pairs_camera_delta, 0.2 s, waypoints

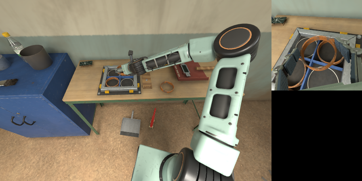R -91 -167 802, -40 -17 90, 86 -40 31, 98. Base. Camera 1454, 0 -61 -79

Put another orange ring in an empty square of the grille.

position x=-48 y=-14 z=+12 rotation rx=+0.5 ry=-5.8 rz=-7.5 grip=-9 | base forward=+0 left=+0 turn_left=+0.0
